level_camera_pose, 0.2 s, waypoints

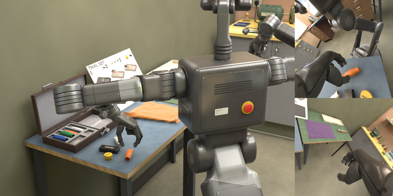R 503 580 1890, 0 100 1, -12 -1 99, 36, tips 15 21 125, 21 72 125, 4 73 125, -12 73 122, -27 75 109. L -94 800 1484, 0 100 0, -100 0 2, 36, tips 15 -21 124, 24 -73 125, 6 -72 125, -10 -40 66, -21 -39 60. Base. Camera 862, -1 37 93, 100 2 0
R626645723500600501488499599036t500500500i500500500m500500500r500500500l500500500 L477700621500600500400500502036t500500500i500500500m500500500r500500500l500500500 B500500500

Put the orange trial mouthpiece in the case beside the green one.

R626645722500600501488499599036i500499500 L476700621500600500400500502037
